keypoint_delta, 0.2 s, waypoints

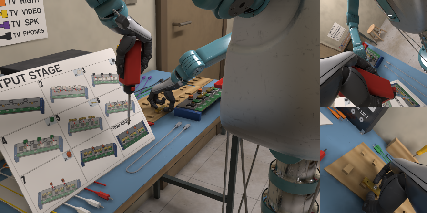R -1 451 1076, -4 100 3, -84 -5 55, 12, tips 17 28 107, 17 66 108, 7 43 74. L -66 206 763, -12 99 12, -69 0 -72, 35, tips 2 -13 123, 22 -61 125, 3 -66 126. Base. Camera 453, 0 37 93, 100 1 0

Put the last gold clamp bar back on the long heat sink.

R500500500494499504506500495t501505500i501495500m500500499 L500499500510500511489500490t505475496i499512495m500509497 B500499500
